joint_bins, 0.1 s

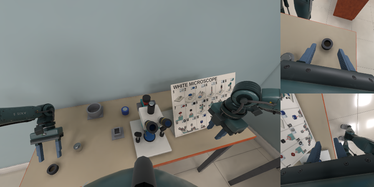R joints 97 70 -110 121 -95 76 -54, 371 -297 184, 0 1 -100, -96 -27 0, 37. L joints 77 57 -121 70 -62 90 -160, 304 414 57, -69 -19 -70, -27 96 0, 61. Torso joints 460. Base. Camera 113 2 615, 75 2 -66, 2 -100 0

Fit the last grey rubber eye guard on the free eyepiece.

128 128 128 128 128 128 128 85 128 128 128 128 127 128 128 143 128 128 128 128
